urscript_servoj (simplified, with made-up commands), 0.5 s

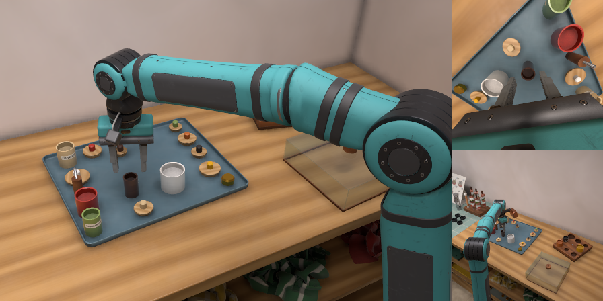R joints -50 9 93 0 78 50, 500 529 88, 0 0 -100, 0 100 0, 49. Base. Camera -353 460 748, 80 -13 -59, -13 -99 4
servoj([-0.8782, 0.1574, 1.6156, 0.0001, 1.3652, 0.8803])
rq_move(142)
set_base([0.000, 0.000, 0.0000])

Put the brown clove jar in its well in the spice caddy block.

servoj([-0.8789, 0.1715, 1.6809, 0.0003, 1.2854, 0.8808])
set_base([0.000, 0.000, -0.0001])
